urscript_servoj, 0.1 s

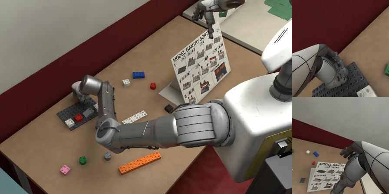R joints 92 50 -58 110 -110 96 -104, 559 -55 500, 0 0 -100, 100 0 0, 104, tips 9 -10 133, 25 112 135, 7 113 135, -11 113 131. L joints 32 31 -31 58 17 -48 45, 754 410 26, 1 1 -100, -96 -30 -1, 23, tips 15 -30 134, 26 -70 135, 6 -69 135, -11 -47 60. Torso joints 931. Base. Camera -386 624 1306, 61 -30 -74, -37 -93 7
servoj([1.5995, 0.8656, -1.0078, 1.9246, -1.9272, 1.6833, -1.8076]) # right
rq_move(0) # right
set_thumb([0.009, -0.010, 0.133]) # right
set_index([0.025, 0.112, 0.135]) # right
set_middle([0.007, 0.113, 0.135]) # right
set_ring([-0.011, 0.113, 0.131]) # right
servoj([0.5667, 0.5337, -0.5391, 1.0144, 0.2959, -0.8305, 0.7806]) # left
rq_move(198) # left
set_thumb([0.015, -0.030, 0.134]) # left
set_index([0.026, -0.070, 0.135]) # left
set_middle([0.006, -0.069, 0.135]) # left
set_ring([-0.011, -0.047, 0.060]) # left
set_torso([0.931])
set_base([0.000, 0.000, 0.0000])

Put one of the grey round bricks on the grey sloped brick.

servoj([1.6013, 0.8669, -1.0063, 1.9280, -1.9253, 1.6855, -1.8053]) # right
servoj([0.5620, 0.5490, -0.5592, 1.0392, 0.3037, -0.8396, 0.8001]) # left
rq_move(195) # left
set_thumb([0.015, -0.029, 0.134]) # left
set_index([0.026, -0.069, 0.135]) # left
set_middle([0.006, -0.070, 0.135]) # left
set_ring([-0.011, -0.046, 0.060]) # left
set_base([0.000, 0.000, 0.0003])
